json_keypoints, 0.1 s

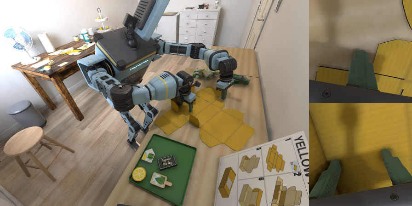R 542 3 16, 3 16 -99, 98 -17 0, 66. L 685 215 18, 15 0 -99, -17 -99 -3, 0. Base. Camera 836 -555 594, -53 54 -66, 75 66 -7
{"right": {"points": [538.5, -16.3, 134.4, 499.6, 10.6, 15.9, 584.7, -4.6, 16.1]}, "left": {"points": [667.1, 214.6, 136.9, 683.3, 204.9, 18.0, 686.6, 224.6, 18.5]}, "base": [0.0, 0.0, 0.000]}

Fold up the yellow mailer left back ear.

{"right": {"points": [539.4, -15.8, 118.5, 501.0, 10.9, -0.1, 586.1, -4.4, 0.3]}, "left": {"points": [668.6, 214.6, 127.3, 684.6, 204.7, 8.4, 688.0, 224.7, 8.9]}, "base": [0.0, -0.1, 0.000]}
